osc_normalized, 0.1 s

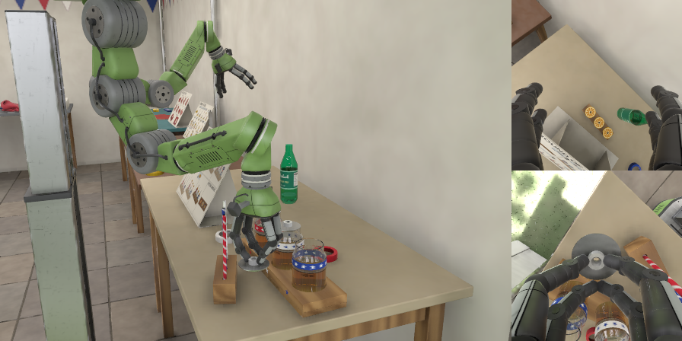R 314 -528 140, 1 -1 -100, -63 78 -1, 16, tips 19 -16 147, 18 16 146, -18 6 146, -18 -5 146. L 551 381 415, 51 13 -85, 63 -73 26, 126, tips 18 74 147, 18 -74 147, -18 -74 147, -18 74 147. Base. Camera 34 -1336 543, 31 92 -25, 94 -33 -1

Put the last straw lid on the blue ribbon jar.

[0.070, 0.019, 0.090, 0.000, -0.006, 0.023, 0.98, 0.000, 0.000, 0.000, 0.000, 0.000, 0.000, 0.000, 0.000, 0.000, 0.000, 0.000, 0.000, 0.000, 0.000, 0.000, 0.000, 0.000, 0.000, -1.00, 0.000, 0.000, 0.000, 0.000, 0.000, 0.000, 0.000, 0.000, 0.000, 0.000, 0.000, 0.000, 0.000, 0.000, 0.000]
